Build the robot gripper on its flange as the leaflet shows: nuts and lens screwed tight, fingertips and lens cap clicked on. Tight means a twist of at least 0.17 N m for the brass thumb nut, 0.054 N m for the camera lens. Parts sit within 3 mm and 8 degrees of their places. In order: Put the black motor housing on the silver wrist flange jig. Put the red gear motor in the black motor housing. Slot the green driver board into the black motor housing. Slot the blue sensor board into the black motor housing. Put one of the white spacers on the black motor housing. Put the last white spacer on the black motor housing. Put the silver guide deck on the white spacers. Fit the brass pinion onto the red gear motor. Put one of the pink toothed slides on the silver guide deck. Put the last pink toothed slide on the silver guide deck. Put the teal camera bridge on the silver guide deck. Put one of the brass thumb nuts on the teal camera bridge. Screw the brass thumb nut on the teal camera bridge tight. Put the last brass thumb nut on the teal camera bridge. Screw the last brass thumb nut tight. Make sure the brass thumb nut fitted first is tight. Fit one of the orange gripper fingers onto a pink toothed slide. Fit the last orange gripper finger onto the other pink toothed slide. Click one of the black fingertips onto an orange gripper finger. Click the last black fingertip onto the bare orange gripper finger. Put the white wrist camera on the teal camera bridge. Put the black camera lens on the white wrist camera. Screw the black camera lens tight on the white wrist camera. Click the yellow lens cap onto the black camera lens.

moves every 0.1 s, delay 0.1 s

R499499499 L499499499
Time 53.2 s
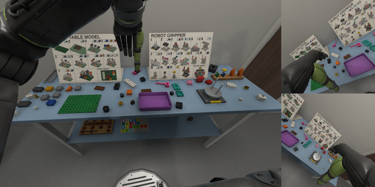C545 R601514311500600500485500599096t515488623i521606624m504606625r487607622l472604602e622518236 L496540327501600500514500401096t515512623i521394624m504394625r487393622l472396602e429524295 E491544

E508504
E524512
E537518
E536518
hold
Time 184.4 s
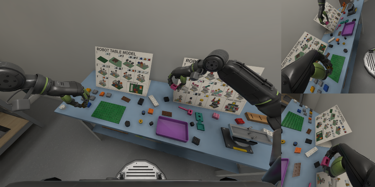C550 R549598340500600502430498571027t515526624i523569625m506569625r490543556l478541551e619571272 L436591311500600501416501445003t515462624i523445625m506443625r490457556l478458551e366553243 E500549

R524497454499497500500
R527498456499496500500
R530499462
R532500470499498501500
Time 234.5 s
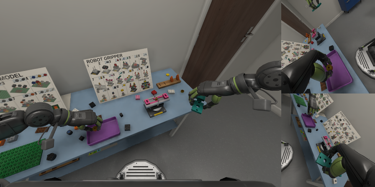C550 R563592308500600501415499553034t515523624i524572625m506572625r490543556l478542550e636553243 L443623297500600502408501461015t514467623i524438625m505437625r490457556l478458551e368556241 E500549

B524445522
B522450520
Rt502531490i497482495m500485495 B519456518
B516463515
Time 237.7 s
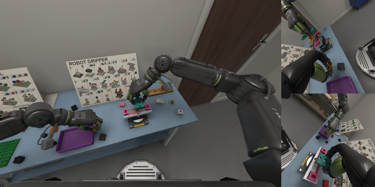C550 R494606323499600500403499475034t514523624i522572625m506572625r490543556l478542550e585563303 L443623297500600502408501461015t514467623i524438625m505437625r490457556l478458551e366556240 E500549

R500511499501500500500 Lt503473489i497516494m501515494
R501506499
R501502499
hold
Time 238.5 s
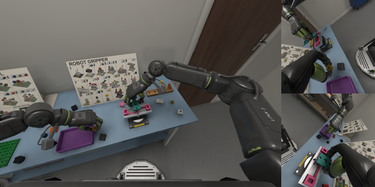C550 R493610323500600500403500475034t514523624i522572625m506572625r490543556l478542550e585565303 L443623297500600502408501461015t512468623i524439625m507436625r490457556l478458551e366556240 E500549

hold
R502499498 Lt506472489m499515493
hold
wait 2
R503500496500501501500
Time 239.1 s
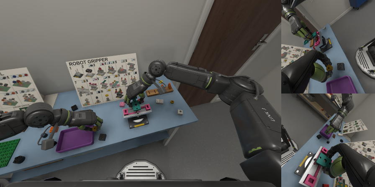C550 R493610323500600500403500475034t514523624i522572625m506572625r490543556l478542550e585565303 L443623297500600502408501461015t513468624i524439625m507437625r490457556l478458551e366556240 E500549

R505501494499502502500
R505501495 Lt506472488i497515494
R503501497500501501500
R501500498
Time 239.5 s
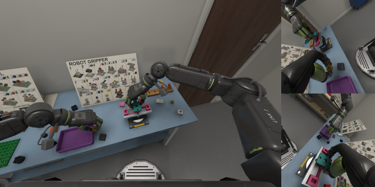C550 R494611321498600499403498476034t514523624i522572625m506572625r490543556l478542550e588566301 L443623297500600502408501461015t513468624i523438625m507437625r490457556l478458551e366556240 E500549

Rt504531489i500483495
hold
Lt505475490i498513495m499513494
Lt504480493i499510496m500510495
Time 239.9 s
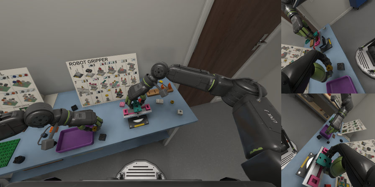C550 R494611321498600500403498477034t514523624i524571625m507572625r490543556l478542550e588566301 L443623297500600502408501461016t514468624i523438625m507437625r490457556l478458551e366556240 E500549

hold
Lm500510496
Lt502480493
hold
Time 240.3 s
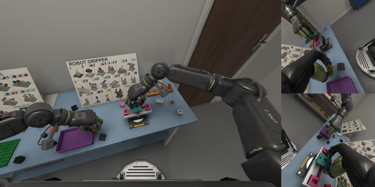C550 R494611321498600500403498477034t514523624i524571625m507572625r490543556l478542550e588566301 L443623297500600502408501461016t516468624i524438624m507437625r490457556l478458551e366556240 E500549

R501501500500501500500
R501503500500502500500
R501504500500502500500
R501503499
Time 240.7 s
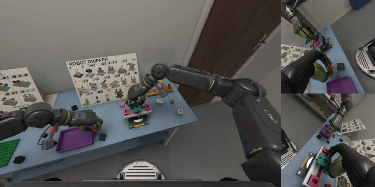C550 R494612321498600499402498478034t514523624i524571625m507572625r490543556l478542550e588566301 L443623297500600502408501461016t516468624i524438624m507437625r490457556l478458551e366556240 E500549

R501504499t505532489
R501504499 Lt501480493i498510497
R501504499
R501504499
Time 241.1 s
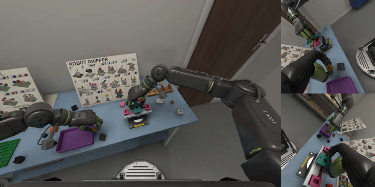C550 R494615322498600499402498479034t515523624i524571625m507572625r490543556l478542550e588568301 L443623297500600502408501461016t516468624i524438624m507437625r490457556l478458551e366556240 E500549

R501506499
R501508499
R501505499
R501502499
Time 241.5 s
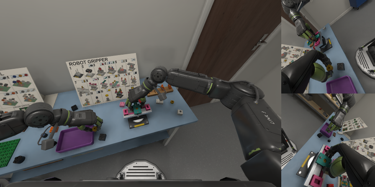C550 R494618322498600499402498479034t515523624i524571625m507572625r490543556l478542550e588570301 L443623297500600502408501461016t515468624i523438625m507437625r490457556l478458551e366556240 E500549

hold
hold
Rt503524493i498487497m499489497
Rt501508498i499496499m500496499
Rt500499500i500501500m500501500 Lt500480493
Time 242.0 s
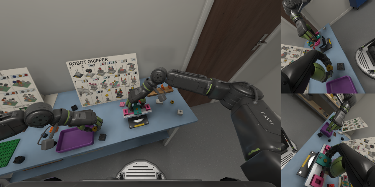C550 R494618321498600499402498479035t515522624i524572625m506572625r490543556l478542550e588570301 L443623297500600502408501461016t515468624i523438625m507437625r490457556l478458551e366556240 E500549

Rt500497500i500503500m500503500
Rt500495500i500505500m500505500
Rt500493500i500507500m500507500r500500503l500499504
Rt500495500i500503500m500503500r500499504l500499503
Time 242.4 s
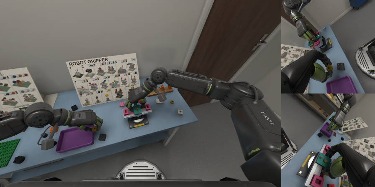C550 R494618322498600499402498479045t515517624i524577625m507578626r490543556l478541551e588570301 L443623297500600502408501461016t514468624i523438625m507437625r490457556l478458551e366556240 E500549

Rt500498500r500498507l501498506
Rr500499504l500499502 Lt503479492m499511495
Rt500501500r500501504l501498503
Rr500500502l501499503 Lt503478492i498511496m499512495
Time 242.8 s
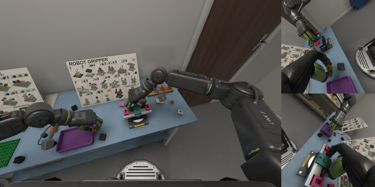C550 R494618322498600499402498479048t515515624i524578625m507579626r490541563l478539556e588570301 L443623297500600502408501461016t514468624i523438625m506437625r490457556l478458551e366556240 E500549

Rr500500502 Lt503477492
Lt503477491i498512496
R501497499r500499501l500500501 L503498500t503476491m500513495
R502486499r500499501 L511495505500502500500m500513494
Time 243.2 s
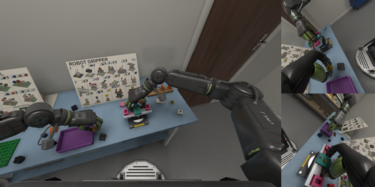C550 R494618322498600499402498479048t515516624i524578625m507579626r490541565l479539559e588569301 L443623297500600501408501461016t514468624i523438625m506437625r490457556l478458551e366556240 E500549

R506475498500501501500 L520490511500505500500t504475490i498513495
R522473495500506500500r500500501e522484492 L530486518500507500500t504474490
R538479492500512500500e539484481 L538483522500509500500
R548483490500516500500e547486472 L543482524500510501500t504473489m499514494
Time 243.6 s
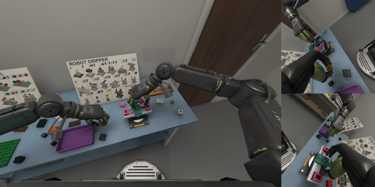C550 R503608320497600500401498488048t515516624i524578625m507579626r490540566l479539559e598563296 L455618304501600501404501471015t514468624i524438624m506437625r490457556l478458551e370563256 E500549

R552487489500517500500 L544481524500510501500t504472488i498513495
R552488489500517500500 L543481524500510500500i497514495
R553487489500517499500 L542481525501510500500t504472488m500514493
R552487488499516499500 L542481525501510500500e535500547
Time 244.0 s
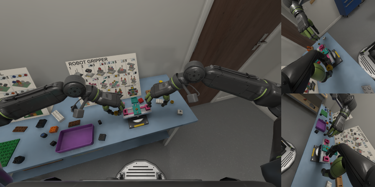C550 R525602315498600501401498514048t515516624i524578625m507578626r490540566l479539559e616559279 L474610315500600501401500486015t514467623i523438625m505437625r490457556l478458551e382569279 E500549

R552488488499516500500 L542481525500510500500
R552488489500517500500 L540485523500510500500
R552488489500517499500 L536491521500509499500
R552487489500516499500 L523502513501505499500
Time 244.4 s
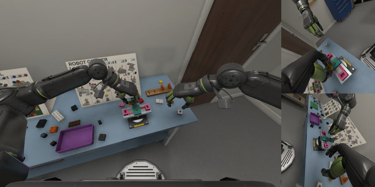C550 R547598311498600501408498539048t515516624i524578625m507578626r490540566l479539559e629556255 L491604325500600500400500501015t514468624i523438625m506437625r490457556l478458551e399568296 E500549

R550488489499516499500 L508511504
R547488489499516499500 L500511500
R543489490500514499500 L498506500500500500500
R533492492500511500500 L499503499
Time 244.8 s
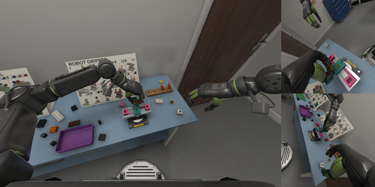C550 R568593307499600501419499559048t515516624i524578625m507578626r490540566l479539559e633552233 L494608327501600501400501502015t514468624i523438625m506437625r490457556l478458551e402570298 E500549

R522495495499507500500
R510497498
R502498499500501499500
hold
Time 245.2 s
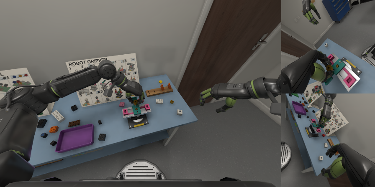C550 R575592305499600501423499564048t515516624i524578625m507578626r490540566l479539559e633551227 L494609327500600500400500502015t514468624i523438625m506437625r490457556l478458551e402571298 E500549

L498498499
hold
hold
hold
hold
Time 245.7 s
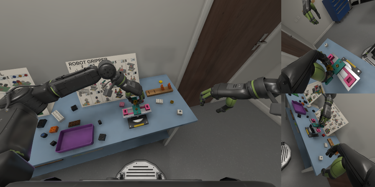C550 R575592305499600501423499564048t515516624i524578625m507578626r490540566l479539559e633551227 L494609327501600501400500502015t514468624i523438625m506437625r490457556l478458551e402570297 E500549

R498499500
R497499500
hold
hold
hold
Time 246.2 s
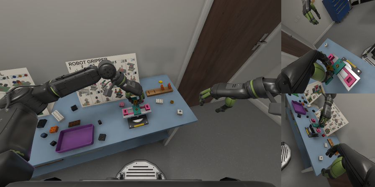C550 R574592306500600501423499564048t515516624i524578625m507578626r490540566l479539559e633551227 L494609327501600500400501502015t514468624i523438625m506437625r490457556l478458551e402570297 E500549

L499501499
L499503498
L499504498
L499503499
L499503499
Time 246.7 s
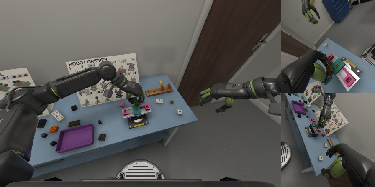C550 R574592306499600501423499564048t515516624i524578625m507578626r490540566l479539559e633551227 L494610326500600500400500502015t514468624i523438625m506437625r490457556l478458551e402571297 E500549

L499504499
L499504499
L499503499
L499504499
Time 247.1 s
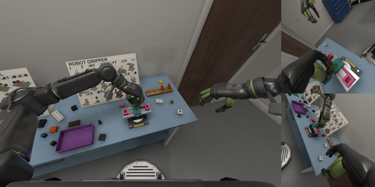C550 R574592306499600501423499564048t515516624i524578625m507578626r490540566l479539559e633551227 L494612327501600500400501502015t514468624i523438625m506437625r490457556l478458551e402572297 E500549

L499504499
L499502499
hold
hold
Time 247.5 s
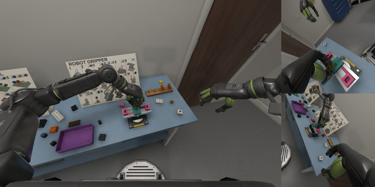C550 R574592306499600501423499564048t515516624i524578625m507578626r490540566l479539559e633551227 L494614327501600501400501502015t514468624i523438625m506437625r490457556l478458551e402573297 E500549

hold
L499500499500521500500t504474489i498514495m500513495
L499500499500541500500t503478492i499511496m500511496
R499499499 L499499500499550500500t503480493m500511496
L500499500499552500500t503481493i499510497m500510496e542495521
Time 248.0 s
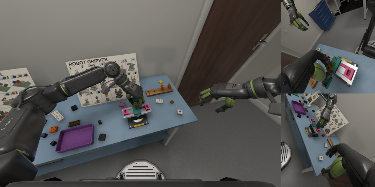C550 R574592306500600501424499564048t515516624i524578625m507578626r490540566l479539559e633551227 L494614327500600500413500549016t514468624i524438625m506437625r490457556l478458551e411574302 E500549

L500499499500552500500t502482494i498509497
L499499499500552500500t502483494m500509496
L499499499500551500500e545485515
L500499499500551500500t501481494e543470514
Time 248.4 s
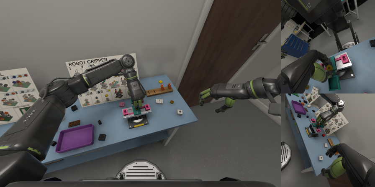C550 R574592305500600501423499564048t515516624i524578625m507578626r490540566l479539559e633551227 L494614327501600499472501596016t515469624i523438625m506437625r490457556l478458551e430569309 E500549

L500499499500546500500t502478492i498511496m499510496e538463511
L499499500500538500500t501476491m499511496e532469507
L499499500500524500500
Li498512496m500511495
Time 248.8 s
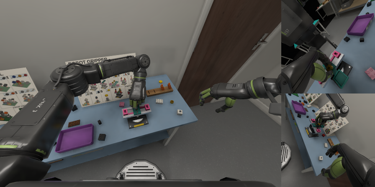C550 R574591305500600501423499564048t515516624i524578625m507578626r490540566l479539559e632551227 L494613327500600498526501596016t515468624i523438625m506438625r490457556l478458551e442557312 E500549

hold
hold
L499499499501478500500t501481494i499510497m500509496e486499499
L499499499501456500500t500493498i500504499m500504499
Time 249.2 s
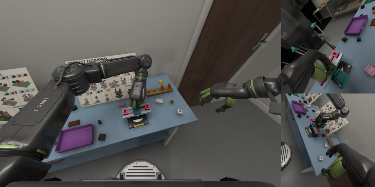C550 R574592306499600501423499564048t515516624i524578625m507578626r490540566l479539559e632551227 L494614327500600499515501599016t514468624i524438625m506437625r490457556l478458551e439557311 E500549

L498499498500447500500t501501500i500499500m500499500e457505494
L498499498500447500500t501503500i499497500m500497500
L499499498500447500500t501504500i499495500m500496500e452501487
L499499498501447500500
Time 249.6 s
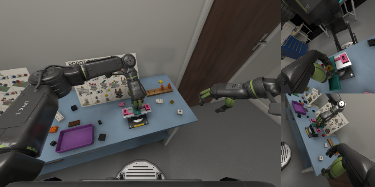C550 R574592305499600501423499564048t515516624i524578625m507578626r490540566l479539559e633551227 L494614327500600500440500580022t514471624i523435625m506434625r490457556l478458551e420559308 E500549

L498499498501447500500i500499500e455491482
L498499498501448499500
L499499498501453499500t500502500i500499500m500499500r500502504l501502503e470483484
L499499499501459499500l501503504e481473488
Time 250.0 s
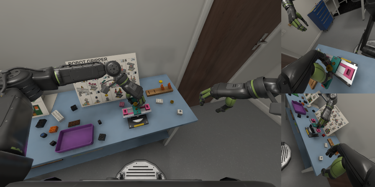C550 R574591305499600501423499564048t515516624i524578625m507578626r490540566l479539559e633551227 L494614327500600500401500517025t515473624i523433625m506433625r490457556l478458551e404553301 E500549

L499499499500463500500r500502507l500501504
L499499498500467500500r500500504l500501502
L500498498500470499500r500500504l500500502e498486497
L499499498500470500500m501499500r500500502e498500499
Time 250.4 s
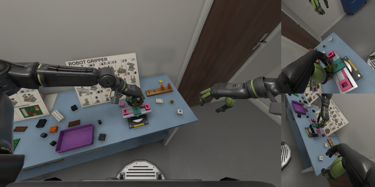C550 R574592306499600501423499564048t515516624i524578625m507578626r490540566l479539559e633551228 L494614326500600500405500467028t515475624i523432625m506432625r490459563l478460555e401543298 E500549

L499500499500468500500r500500502l500500502
L499500500501465500500r500500502
L500498500501462500500l501500502
L500498499501457500500r500501501
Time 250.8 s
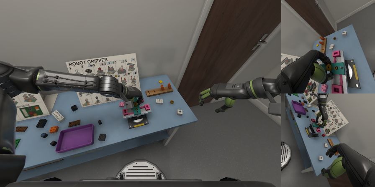C550 R574592306500600501423499564048t515516624i524578625m507578626r490540566l479539559e633551227 L494614326500600500434500425028t515475624i523432625m507431625r490459565l478460558e403547300 E500549

L500498499501451500500r500501501
L500498500501447500500l500500501e543508521
Re501501501 L500499500500446501500
L500499499500446501500
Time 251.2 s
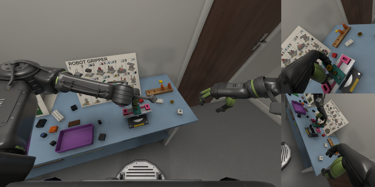C550 R574591305500600500423499564048t515516624i524578625m507578626r490540566l479539559e633551228 L494613326500600500504500400028t515475624i523432625m507431625r490460566l479460559e419550308 E500549

L500498499500447501500e553497513
L499501498500451501500e548484509
Re500501500 L499498499500458502500e542475505
L499498499500472501500e528481501
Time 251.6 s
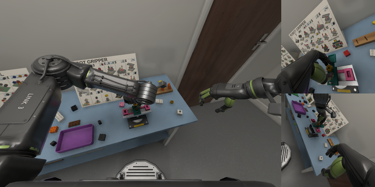C550 R574592306500600501423499564048t515516624i524578625m507578626r490540566l479539559e633552227 L494614326500600500563500423028t515475624i523432625m507431625r490460566l478460559e434550311 E500549

hold
hold
hold
hold
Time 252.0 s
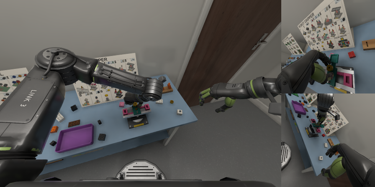C550 R574592306500600501423499564048t515516624i524578625m507578626r490540566l479539559e633552228 L494614326499600500575501434028t515475624i523432625m507431625r490460566l478460559e440544311 E500549

hold
Lt500497501i501503501m500505500
L499499499
L498499499500499500500t500496500i500504500m500505500
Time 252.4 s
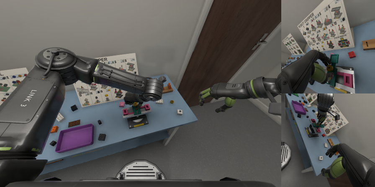C550 R574592306499600501423499564048t515516624i524578625m507578626r490540566l479539559e632552228 L494614326499600500575501434024t515473625i524434626m507434625r490460566l478460559e440544311 E500549

Lt500499500m500501500
L499499499500500500500t501491498i499506499m499504499r500500499
Lt502481494i499510497m499508496r500500497l500500498
Lt503473490i498514496m499513495l501500497
Li498513495r500500497
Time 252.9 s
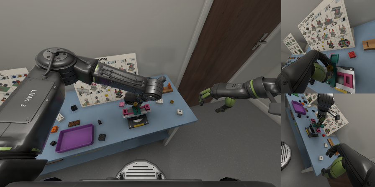C550 R574592306500600501423499564048t515516624i524578625m507578626r490540566l479539559e633552228 L494614326499600500575501434017t515469624i524437625m506437625r490460564l478460558e440544311 E500549

L499498499500507500500i498513495r500500497l501499498
L498499499500526500500m500512495r500500497l501500498
L498499499500544499500t502476491i498513496m500511495r500500497l500500498e469487495
L498499499500552499500t502477492i498511497r500500497l500500498
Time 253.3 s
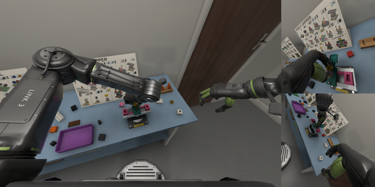C550 R574592306499600501423499564048t515516624i524578625m507578626r490540566l479539559e632552228 L494614326499600500556501417016t515469624i524438625m506438625r490460561l479460555e433541310 E500549

L498499499500553500500t501479493i498510497m499510496l500500498e457487488
L499499499500554500500t501480494m499508497r500499497l500499498
L499499499499554500500t500483494i499509497m500507497l500499498e453494482
L499499499499554499500t500485495i499508497m500506497
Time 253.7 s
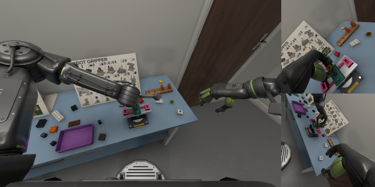C550 R574591306499600501423499564048t515516624i524578625m507578626r490540566l479539559e633552228 L494613327499600501479500402016t515469624i523438625m506438625r490460558l479460552e414537304 E500549

L499500498500550499500t500487496i499507498m500505498r500499499l500499499e470491483
L499499498500540499500t500486496m500506498
L499499498499530499500t501480494i498511497m500509497r499498499e497484493
L499500498499526499500t501479493i498512496m500511496e505478495
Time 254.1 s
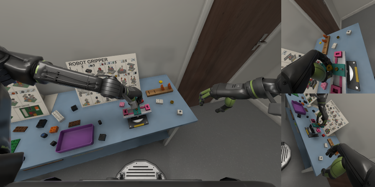C550 R574592306500600501423499564048t515516624i524578625m507578626r490540566l479539559e633552227 L494614326499600501423500436017t515469624i524437625m506437625r490459557l478458551e406532299 E500549

L499500498499524499500
L499499499500522499500t502482494i499510497m499510496e503495500
L499499499500521500500t502483494i499509497m499509496e492516502
L499499499500521500500t502484495i499508498
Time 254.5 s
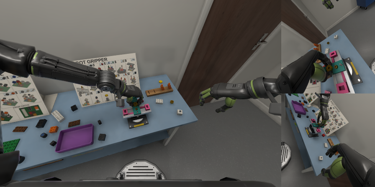C550 R574592306499600501424499564048t515516624i524578625m507578626r490540566l479539559e633552227 L493614327500600501406500466016t514469624i524438625m506437625r490457556l478458551e406530299 E500549

L499499499500521500500t502485495m500508497
L499499499500522500500i499507497
L499499499500528500500t502486495m500507497
L499499499500537499500t501486496e508530509
